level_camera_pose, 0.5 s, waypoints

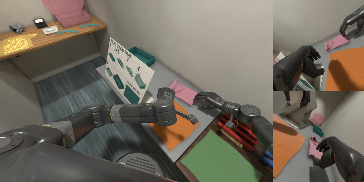R 379 586 358, -32 87 39, -56 -50 66, 33, tips 15 23 124, 21 71 125, 4 70 125, -13 71 122, -28 74 110. L 149 489 308, 3 96 28, -38 27 -88, 40, tips 15 -19 124, 21 -74 125, 4 -75 125, -13 -75 121, -27 -76 109. Base. Head 14 52. Camera 1443, 0 79 61, 100 0 0
R595646340468587539444450566033t500500500i500500500m500500500r500500500l500500500 L537622327503596528462527412040t500500500i500500500m500500500r500500500l500500500 B500500500 E500500

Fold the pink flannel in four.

R596649355496599513422489562036t500498500i500502500m500502500r500502500l500502500
